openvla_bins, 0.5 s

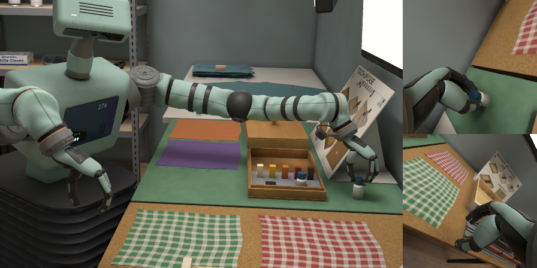R -209 130 939, -1 95 30, 94 11 -31, 44, tips 13 11 104, 20 67 105, 5 68 105. L 411 118 1298, -2 95 30, -87 -16 47, 17, tips 13 -22 104, 20 -52 106, 5 -52 105. Base. Camera 553, 1 -95 -30

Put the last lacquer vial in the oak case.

128 128 128 128 128 128 139 128 128 128 128 128 128 128 128 128 128 128 128 128 128 128 0 128 124 127 127 130 127 128 129 127 128 128 128
